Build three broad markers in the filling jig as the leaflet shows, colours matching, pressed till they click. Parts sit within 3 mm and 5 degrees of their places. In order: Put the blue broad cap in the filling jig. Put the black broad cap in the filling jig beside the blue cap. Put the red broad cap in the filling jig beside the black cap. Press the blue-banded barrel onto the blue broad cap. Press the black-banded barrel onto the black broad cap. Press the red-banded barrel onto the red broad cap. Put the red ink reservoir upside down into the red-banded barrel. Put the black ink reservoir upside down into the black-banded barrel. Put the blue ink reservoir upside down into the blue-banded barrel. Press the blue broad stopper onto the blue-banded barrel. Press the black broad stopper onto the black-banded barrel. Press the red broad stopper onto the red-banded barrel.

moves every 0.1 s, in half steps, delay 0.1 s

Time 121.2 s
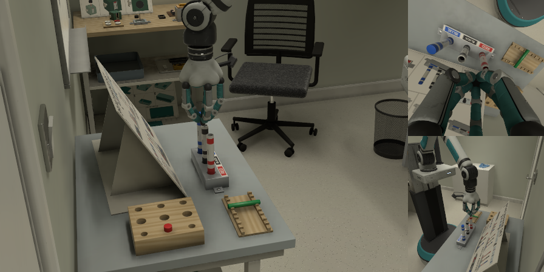C526 R497628551500600499472499404013t500486646i513495647m509512646r491511647l487496646e576504531

R506482548
R505488530i487504493m492491494r509490493
R504494513
R503496503502500499500
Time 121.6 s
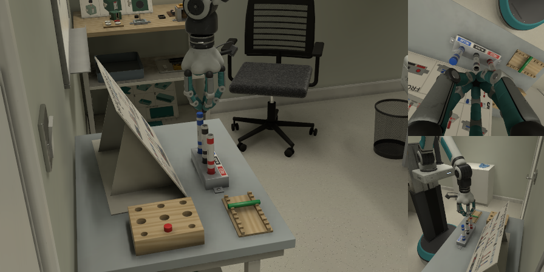C526 R497625560500600499472499404013t500486646i513495647m509512646r491512647l487496646e577504536

R502498499
hold
R501506498
R501518498
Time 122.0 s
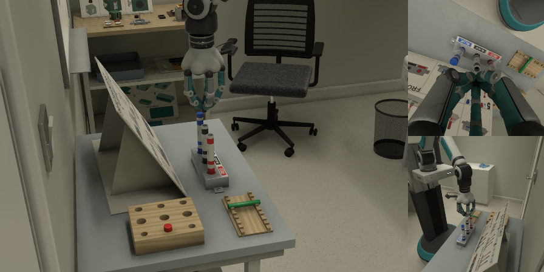C526 R497625560500600500472500404013t500486646i513495647m509512646r491512647l487496646e577504536

R501528498
R501530498
R502528499501502502500
R502526501
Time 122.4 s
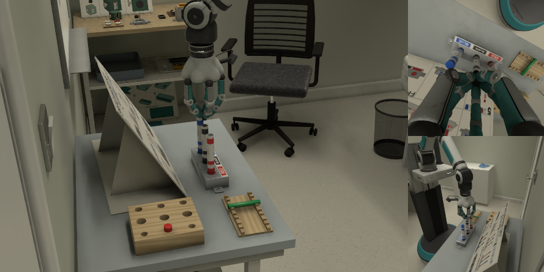C526 R497631559500600500472500404013t500486646i513495647m509512646r491512647l487496646e575506536

R504526501
R502522501
R500518500
R502516499
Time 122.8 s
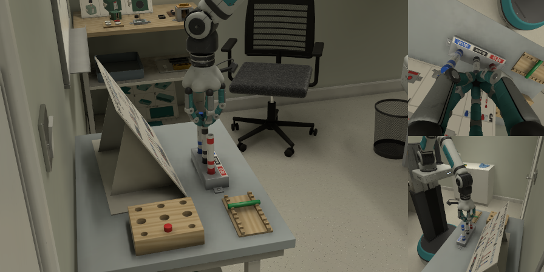C526 R497637559500600500471500404013t500486646i513495647m509512646r491512647l487496646e573509537

R504518499
R504522501
R504524501
R506524500m493490493r508490493
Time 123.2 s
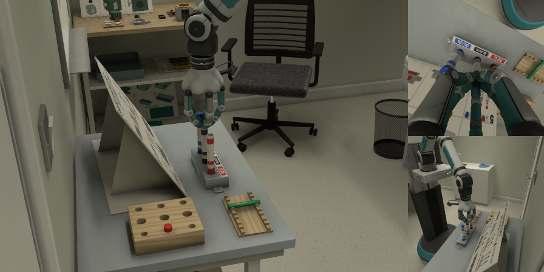C526 R497638559499600501471500404012t500486646i513495647m509512646r491511646l487496646e572510537

R506524498
R506522498
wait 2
R506516500t500504498i494502497m496495497r504495497l506502497
R506510500t500500501i499500500m500499500r500499500l501500500
